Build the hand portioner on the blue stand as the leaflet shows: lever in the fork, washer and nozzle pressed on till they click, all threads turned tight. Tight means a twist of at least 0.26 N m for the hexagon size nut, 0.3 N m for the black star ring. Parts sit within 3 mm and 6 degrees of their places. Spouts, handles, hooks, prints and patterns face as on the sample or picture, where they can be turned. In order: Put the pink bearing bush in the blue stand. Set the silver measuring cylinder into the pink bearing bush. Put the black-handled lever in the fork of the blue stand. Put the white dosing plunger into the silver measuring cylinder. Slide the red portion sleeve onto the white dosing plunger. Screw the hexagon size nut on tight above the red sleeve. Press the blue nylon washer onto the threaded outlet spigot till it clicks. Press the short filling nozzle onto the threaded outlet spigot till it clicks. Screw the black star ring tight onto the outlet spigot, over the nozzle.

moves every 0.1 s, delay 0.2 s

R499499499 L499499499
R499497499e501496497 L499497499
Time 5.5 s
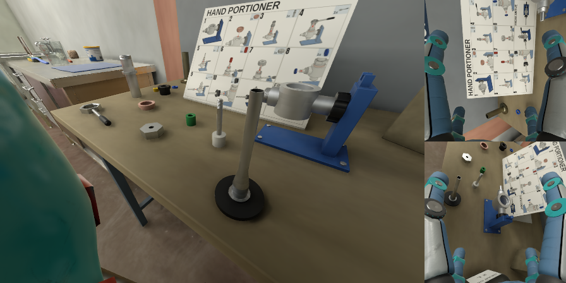C536 R563460257453553571587515546126t500427623i572500623m500572623r428500623e621487187 L479447334572557539516541410126t500573623i573500623m500427623r427500623e393470326 E544535

R500491500e502487492 L500491499e504496504
R500484500e503477490 L500484499e507490506
R499479499e503472490 L500479500e506484505
R499474499e502469492 L499474500e505479504
R499472499e502468493 L499472499e504476503
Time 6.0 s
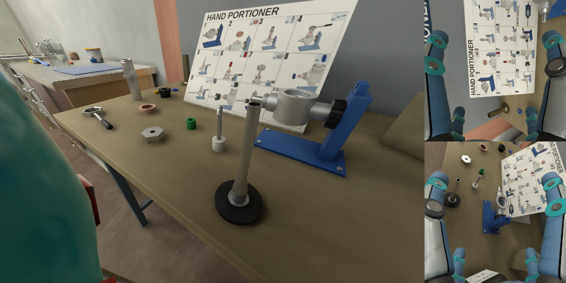C536 R563460257453553571587515546126t500427623i572500623m500572623r428500623e622486184 L479447334572558539516541410126t500573623i573500623m500427623r427500623e395472328 E544535

R500477499e501473494 L500477499e504480503
R500480500e501477495 L500479500e503483503
R500481500e501479496 L500481500e502485503
R499481499e501479496 L499481500e502485503
R499481499e500479496 L499481499e503485502
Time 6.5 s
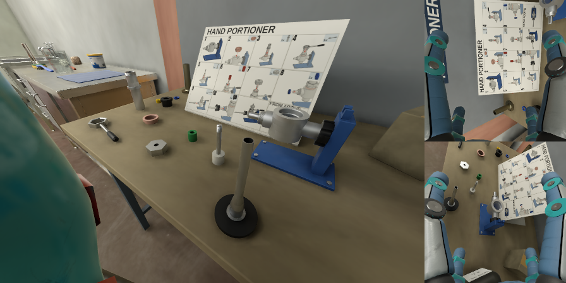C536 R563459257453553571587515546126t500427623i572500623m500572623r428500623e623481181 L479445334572558539516541410126t500573623i573500623m500427623r427500623e397471329 E544535

R499482499e500480496 L499482499e503485502
R500480500e501477495 L500480499e502483503
R500479500e501475494 L500479500e504482503
R499483499e501479494 L500483499e504487504
R499489499e501484493 L499489499e504493504
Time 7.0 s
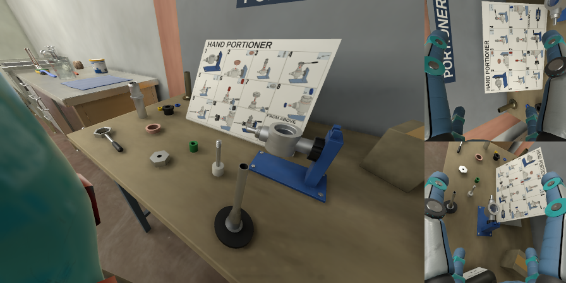C536 R563459257453553571587515546126t500427623i572500623m500572623r428500623e623480179 L479446334572558539516541410126t500573623i573500623m500427623r427500623e399473331 E544535

Re500493496 Le504499502
hold
hold
hold
hold
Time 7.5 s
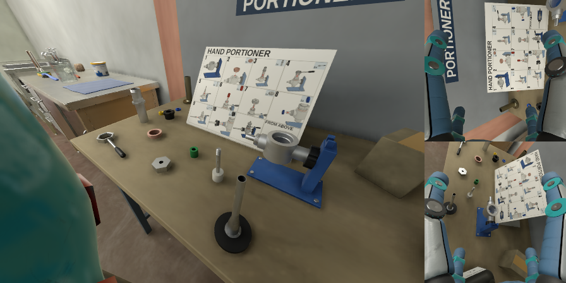C536 R563461257453553571587515546126t500427623i572500623m500572623r428500623e623478176 L479448334572558539516541410126t500573623i573500623m500427623r427500623e401475332 E544535

B503500500
B513500500
B526500500
B533500501
B529500501
B516500501
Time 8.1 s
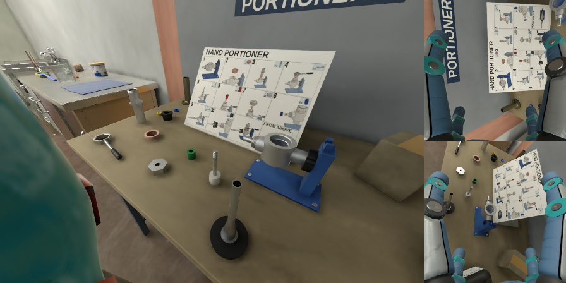C535 R563460257454553571588515546126t500427623i572500623m500572623r428500623e624478177 L479447334572557539516541410126t500573623i573500623m500427623r427500623e402475333 E544535

hold
hold
hold
hold
hold
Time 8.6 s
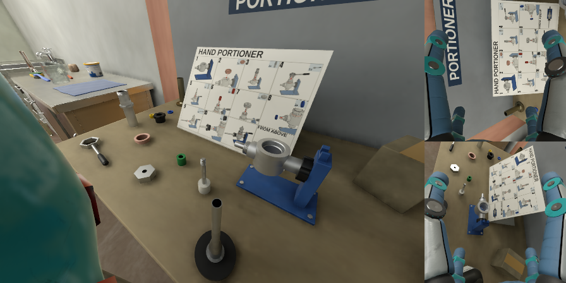C535 R563460257454553571587515546126t500427623i572500623m500572623r428500623e624478177 L478447334572557539516541410126t500573623i573500623m500427623r427500623e401475333 E544535

R499499499
hold
hold
hold
L497510506497499501500t500497500i497500500m500503500r503500500
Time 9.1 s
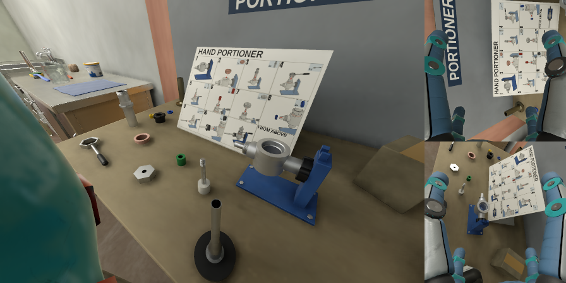C535 R563461257453553571587515546126t500427623i572500623m500572623r428500623e624478177 L479447334572557539516541410126t500573623i573500623m500427623r427500623e401474332 E544535

L490521509495497503500t500489500i489500500m500511500r511500500e495521497
L484530514492496504500t500488500i488500500m500512500r512500500e485522488
L482536519490496505500t500489500i489500500m500511500r511500500e480523483
L481539522490495506500t500493500i489500500m500511500r511500500e480521481
L481540523490494507500t500494500i490500500m500510500r510500500e482521482
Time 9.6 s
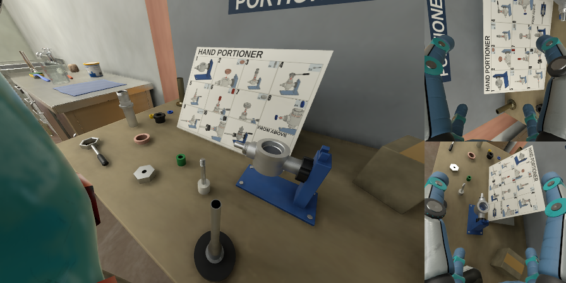C536 R563461257453553571587515546126t500427623i572500623m500572623r428500623e623478176 L475456338568563537518535408114t500564623i564500624m500436624r436500624e398482330 E544535

L481541521490494507500i496500500m500504500r504500500e484517482
L481542519490493506500t500495500i496500500m500504500r504500500e484516481
L481543517491493506500t500501500i493500500m500507500r507500500e490518484
L482544515491493507500t500488500i474500497m500526497r526500497e494518487
L483546514491493507500t500498500i499500500m500501500r500500499e494516487
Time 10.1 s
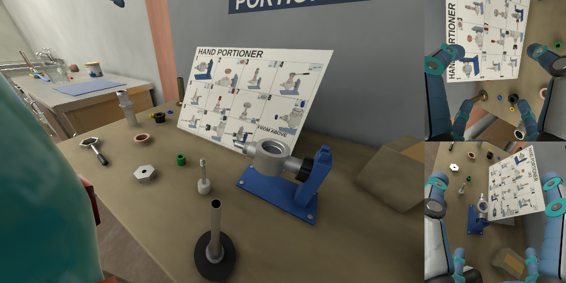C536 R563461257453553571587515546126t500427623i572500623m500572623r428500623e623478176 L465480351556577530525519405094t500554623i553500623m500447623r447500623e388492320 E544535

L484546512491493507500i505500500m500495500r495500500
L484546510491493507500
L484547509492492507500
L484547508492492508500
L484547508492492508500
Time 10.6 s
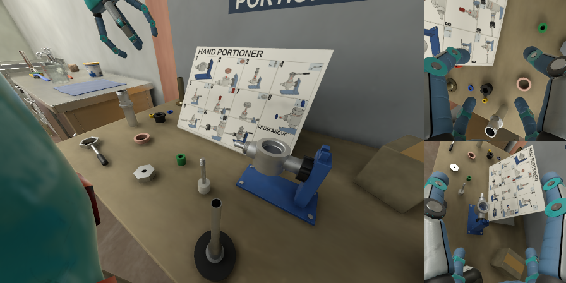C536 R563461257453553571587515546126t500427623i572500623m500572623r428500623e623478176 L455506358542588522536506407086t500551624i548500624m500452624r451500623e384501312 E544535

L484547507493492508500
L485547506493492508500
L485548506493492508500e503511496
L485548507493492508500
L485548506494492508500
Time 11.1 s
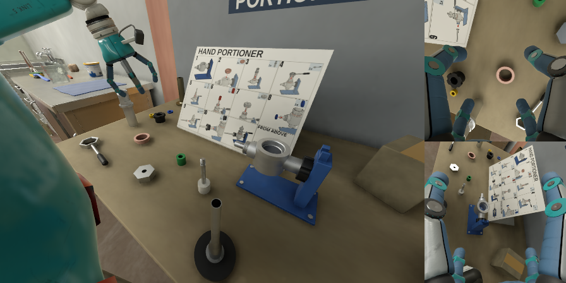C536 R563461257453553571587515546126t500427623i572500623m500572623r428500623e623478176 L445536363524596512551498414089t500552624i551500623m500449623r449500623e383507308 E544535

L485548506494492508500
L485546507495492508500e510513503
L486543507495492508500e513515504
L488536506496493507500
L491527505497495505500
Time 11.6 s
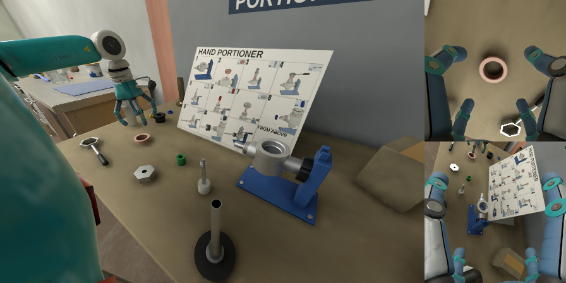C536 R563461257453553571587515546126t500427623i572500623m500572623r428500623e623478176 L437564367507600503564497423089t500552624i551500623m500449623r449500623e388513309 E544535

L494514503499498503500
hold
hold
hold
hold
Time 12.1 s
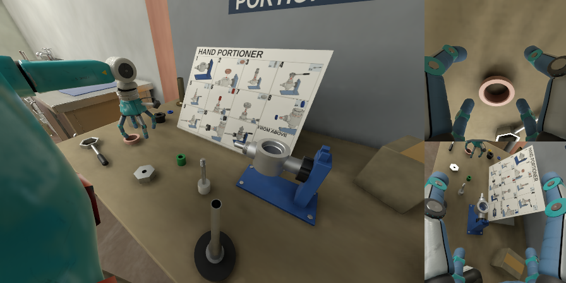C536 R563461257453553571587515546126t500427623i572500623m500572623r428500623e623478176 L434574369501600499569499427089t500552624i551500623m500449623r449500623e391515310 E544535

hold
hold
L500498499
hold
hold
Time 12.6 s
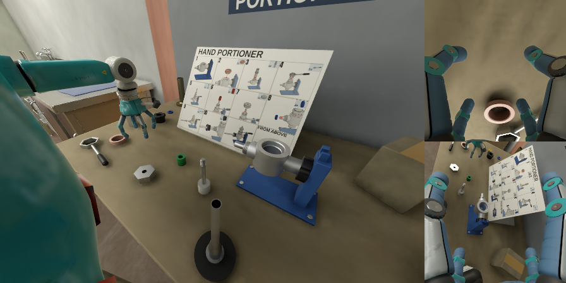C536 R563461257453553571587515546126t500427623i572500623m500572623r428500623e623478176 L434574369501600499569499427089t500552624i551500623m500449623r449500623e391515310 E544535

hold
L491498499502494500500
L481497499505488501500
L472496498505484501500
L467496497503481500500e486500482
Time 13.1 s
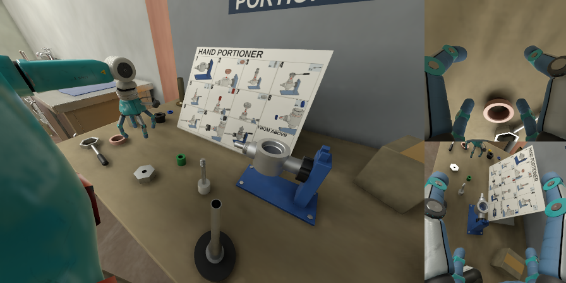C536 R563461257453553571587515546126t500427623i572500623m500572623r428500623e623478176 L432574369501600500571500430089t500552624i551500623m500449623r449500623e390515309 E544535

L466498498501479500500
L466499498498479500500
L471499499496482499500
L478500499496487498500
L488500499498493499500
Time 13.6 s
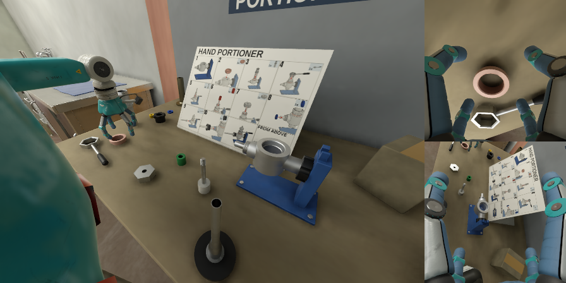C536 R563461257453553571587515546126t500427623i572500623m500572623r428500623e623478176 L413573368499600503593502463089t500552624i551500623m500449623r449500623e383513301 E544535

L496499500
hold
hold
L500504499t500495500i496500500m500504500r504500500
L500510499t500494500
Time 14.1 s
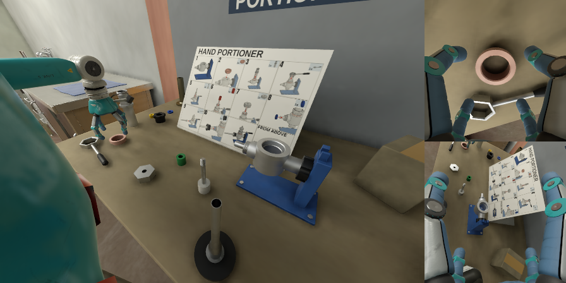C536 R563461257453553571587515546126t500427623i572500623m500572623r428500623e623478176 L409573368501600500596499472089t500552624i551500623m500449623r449500623e382513300 E544535

L500514499i496500500m500504500r504500500
L500516500i495500500m500505500r505500500
L499514499t500498500i495500500m500505500r505500500
L499509500t500497500i495500500m500505500r505500500e505507499
L500504500t500496500i495500500m500505500r505500500
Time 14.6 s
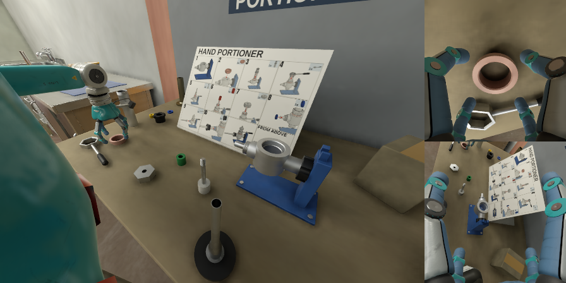C536 R563461257453553571587515546126t500427623i572500623m500572623r428500623e623478176 L409579368501600500596499471079t500546624i547500623m500453623r453500623e384515300 E544535

Lt500495500i495500500m500505500r505500500
Lt500495500i495500500m500505500r505500500
Lt500495500i495500500m500505500r505500500
Lt500494500i495500500m500505500r505500500
Lt500494500i495500500m500505500r505500500
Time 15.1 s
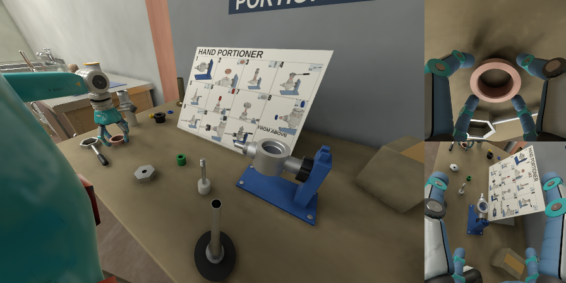C536 R563461257453553571587515546126t500427623i572500623m500572623r428500623e623478176 L409582368501600500596499471067t500541624i540500623m500460623r460500623e385518300 E544535

Lt500494500i494500500m500506500r506500500
Lt500494500i494500500m500506500r506500500
Lt500496499i494500499m500506499r506500499
Lt500490497i486500496m500514496r514500496
Lt500484494i478500492m500522492r522500492
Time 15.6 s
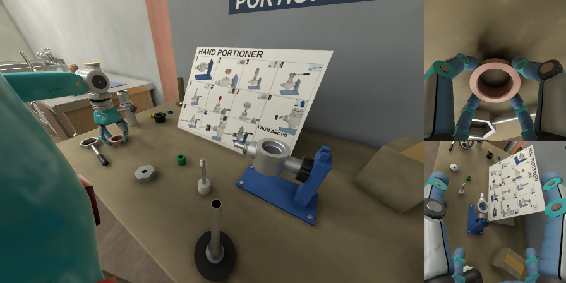C536 R563461257453553571587515546126t500427623i572500623m500572623r428500623e623478176 L409582368500600500596500471056t500534624i535500624m500465624r465500624e385518300 E544535

Lt500483494i477500491m500523491r523500491
L500497499
L501490499i478500492r522500492
L503481498m500522492
L508472494
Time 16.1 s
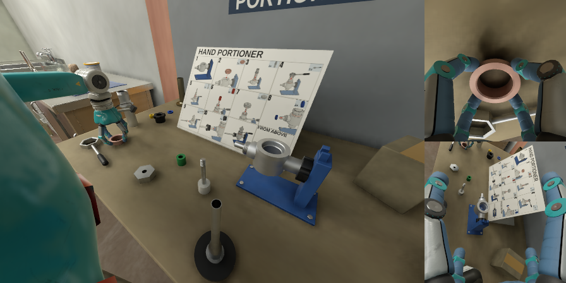C536 R563461257453553571587515546126t500427623i572500623m500572623r428500623e623478176 L409582368500600500596499471053t500533623i533500623m500466623r467500623e385517300 E544535

L514465490
L521461486e494491500
L528461483499499500500e498495502
L534464481e500494506
L537468480500500500500e497482511
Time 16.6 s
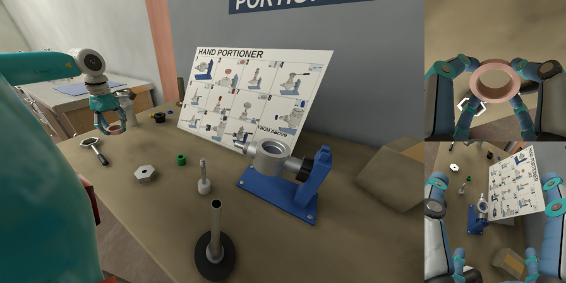C536 R563461257453553571587515546126t500427623i572500623m500572623r428500623e623478176 L415566364500600500596500471053t500533623i533500623m500466623r467500623e381512299 E544535

L539473480e497473517
L541475480e503477521
L543477479499500500500e507478524
L544480479e513484526
L545482481e518485529
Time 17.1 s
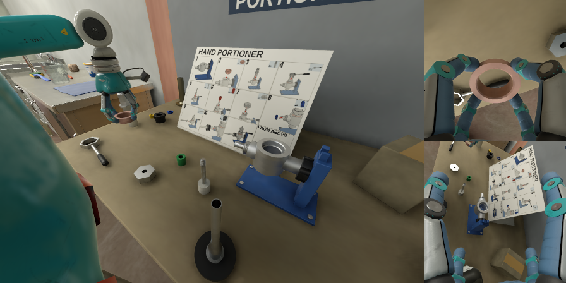C536 R563461257453553571587515546126t500427623i572500623m500572623r428500623e623478176 L436550353500600500596500471053t500533623i533500623m500466623r467500623e381503306 E544535

L546484481e523486531
L547486481e530494531
L547488482e535498531
L549490482e540499531
L549492482e544500529
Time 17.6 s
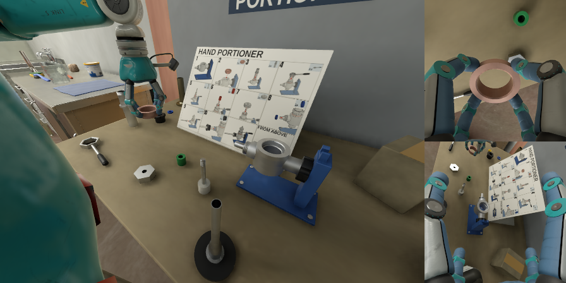C536 R563461257454553571587515546126t500427623i572500623m500572623r428500623e623478176 L461541341499600499596501471053t500533623i533500623m500466623r467500623e392495323 E544535

L549494483e548498527
L549496484e550501523
L549497484e553503519
L550499484e554502515
L550501484500500500500e554502511
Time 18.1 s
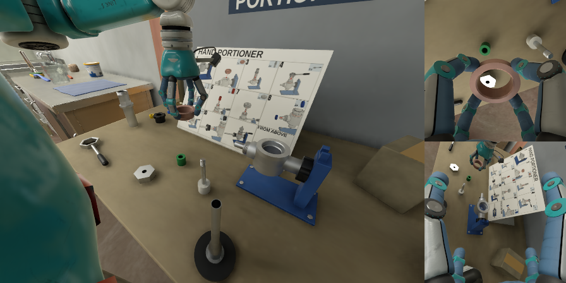C536 R563461257454553571587515546126t500427623i572500623m500572623r428500623e623478176 L488538332499600499596501472053t500533623i533500623m500466623r467500623e417495338 E544535

L549503484e553500507
L548505484e552501502
L548507484e551505497
L547510483
L543511483
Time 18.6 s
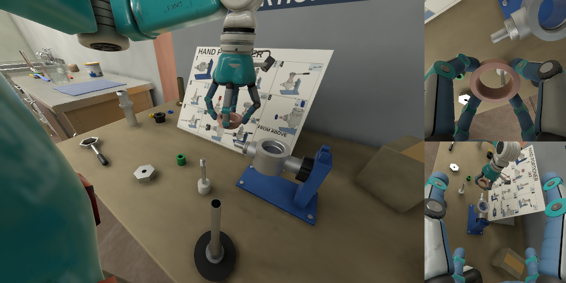C536 R563461257454553571587515546126t500427623i572500623m500572623r428500623e623478176 L516539323498600499596502472053t500533623i533500623m500466623r467500623e448496343 E544535

L535510486
L526509489
L513505493
hold
hold
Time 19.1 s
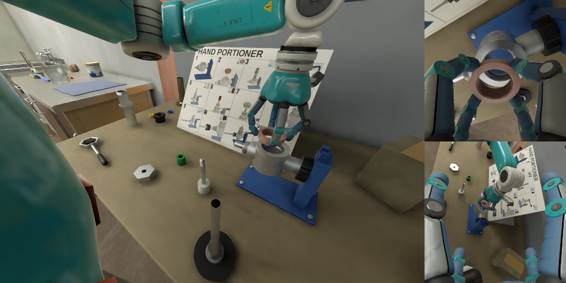C536 R563461257453553571587515546126t500427623i572500623m500572623r428500623e623478176 L538545315498600498596501472053t500533623i533500623m500466623r467500623e470499338 E544535

L499498499
L500498499
hold
hold
hold
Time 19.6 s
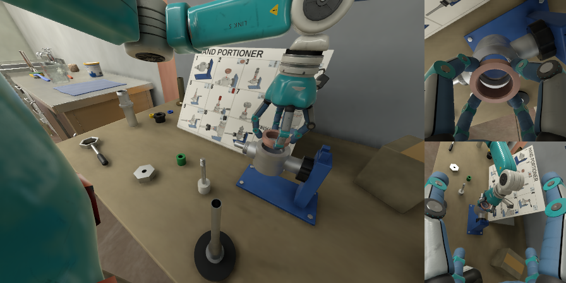C536 R563461257453553571587515546126t500427623i572500623m500572623r428500623e623478176 L539546315498600499596501472053t500533623i533500623m500466623r467500623e471500337 E544535

hold
L500501499500500499500
L500503499501500498500
L499504499
L499504500
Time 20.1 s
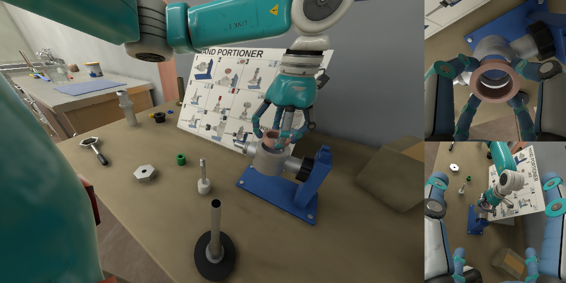C536 R563461257453553571587515546126t500427623i572500623m500572623r428500623e623478176 L539546315500600499596500472053t500533623i533500623m500466623r467500623e470500337 E544535

L499505500
L499505499
L499504499
L499503499
L500502499
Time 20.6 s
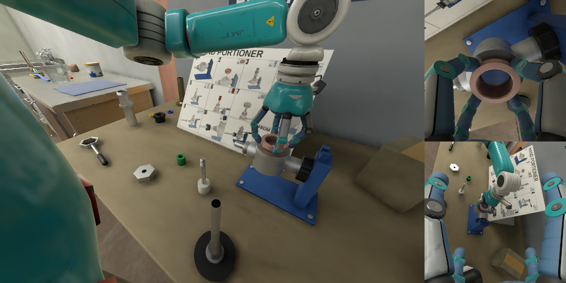C536 R563461257453553571587515546126t500427623i572500623m500572623r428500623e623478176 L539550315500600499596500472053t500533623i533500623m500466623r467500623e470502337 E544535

hold
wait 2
Lt500492498i489500497m500511497r511500497
Lt500501500i499500500m500501500r501500500
Lt500502500i501500500m500499500r499500500
Lt500502500i503500500m500497500r498500500
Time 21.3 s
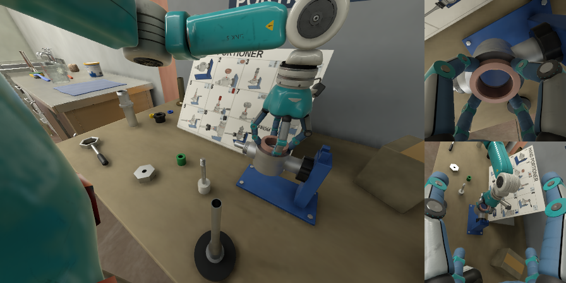C536 R563461257453553571587515546126t500427623i572500623m500572623r428500623e623478176 L539550315500600500596500472053t500533623i533500623m500466623r467500623e470502337 E544535

Lt500503500i504500500m500496500r497500500
Lt500508500i508500500m500492500r492500500
Lt500509500i511500500m500489500r489500500
Li512500500m500488500r488500500
Li506500500m500494500r495500500
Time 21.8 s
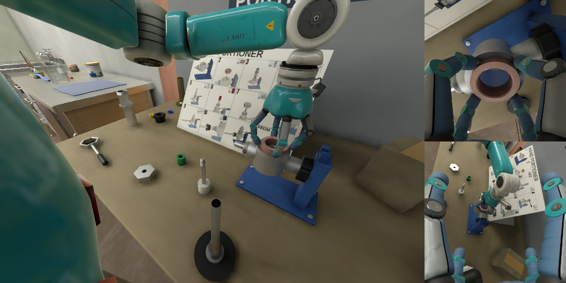C536 R563461257453553571587515546126t500427623i572500623m500572623r428500623e623478176 L539550315500600499596500472065t500540623i538500623m500461623r461500623e470502337 E544535

Li501500500m500499500r499500500
L499498499m500502500r502500500
Li498500500
hold
Lm500501500
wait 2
L497490501t500499500m500501500
L493480504501500499500
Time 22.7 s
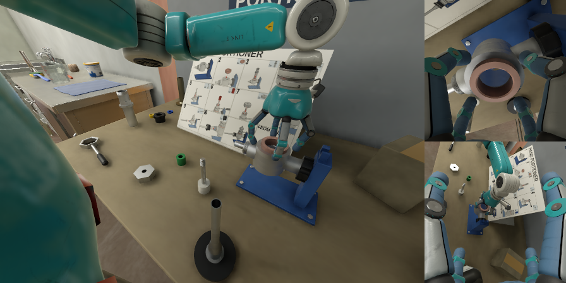C536 R563461257453553571587515546126t500427623i572500623m500572623r428500623e623478176 L539551315500600499596500472076t500545623i545500623m500455623r455500623e470502337 E544535

L484475510502500497500
L475474516503500496500
L465479522504500495500
L459484526505500494500
L456489529506500494500
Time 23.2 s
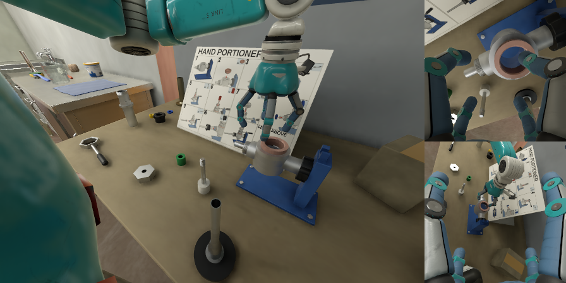C536 R563461257453553571587515546126t500427623i572500623m500572623r428500623e623478176 L531540320505600503596496472075t500544623i545500623m500456623r455500623e462497341 E544535

L455492529507500495500
L455494529508500496500
L455494529509499497500
L455495529510499499500
L456496529509499500500
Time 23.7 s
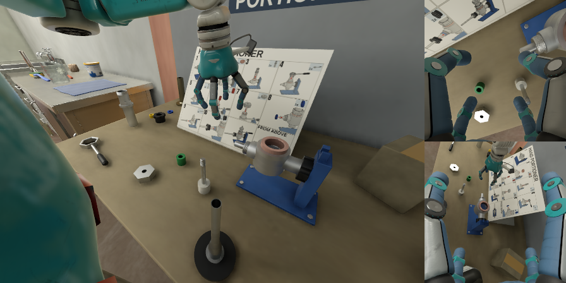C536 R563461257453553571587515546126t500427623i572500623m500572623r428500623e623478176 L506535337515597517595490471075t500544623i545500623m500456623r455500623e430488343 E544535

L456497529507499501500
L456498529506500502500
L455498529505500504500
L455498530503499505500
L456498530500499505500
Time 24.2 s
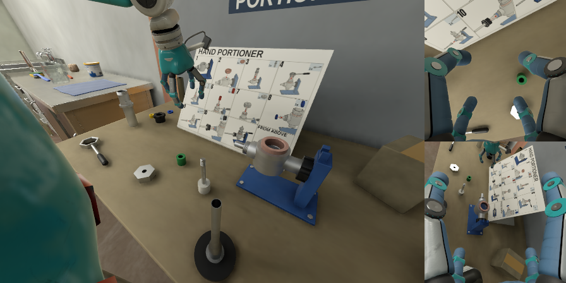C536 R563461257453553571587515546126t500427623i572500623m500572623r428500623e623478176 L482534354514594531596496471075t500544623i545500623m500456623r455500623e405473335 E544535

L456499530499499505500
L455499530497499505500
L455499529494499505500
L456500529493499504500
L456500530492500503500
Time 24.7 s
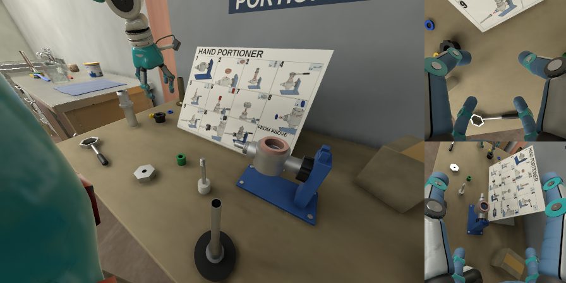C536 R563461257453553571587515546126t500427623i572500623m500572623r428500623e623478176 L457534371504596529596504473075t500544623i545500623m500456623r455500623e396457325 E544535

L455501530491500503500
L455501529491500502500
L455501529491500501500
L454501529491500500500
L455502528492500500500
